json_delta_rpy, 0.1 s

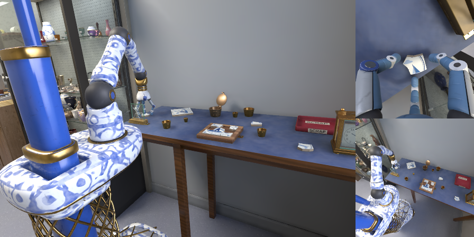R 532 203 20, -1 0 -100, -29 96 0, 68, tips 0 -42 146, 36 21 146, -37 21 147. Base. Camera -475 -696 399, 80 52 -31, 52 -85 -8

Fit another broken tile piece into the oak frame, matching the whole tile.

{"arm": {"position": {"x": -0.1, "y": 0.0, "z": -0.9}}}
